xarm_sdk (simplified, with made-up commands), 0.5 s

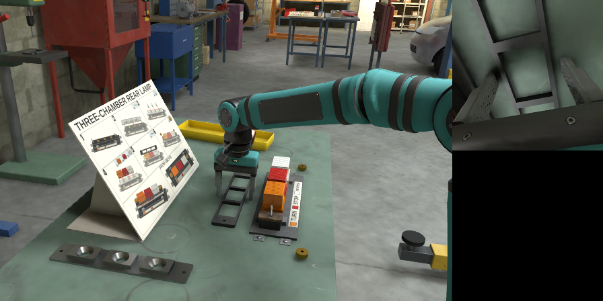R 389 -558 12, 0 0 -100, 92 -40 0, 78. Camera 604 386 546, -18 -90 -39, -98 18 3
arm.set_servo_cartesian([389.3, -558.4, 12.0, 180.0, -0.1, 66.6])
arm.set_gripper_position(603)

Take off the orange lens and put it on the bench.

arm.set_servo_cartesian([383.1, -548.6, 81.9, 180.0, -0.1, 66.6])
arm.set_gripper_position(510)
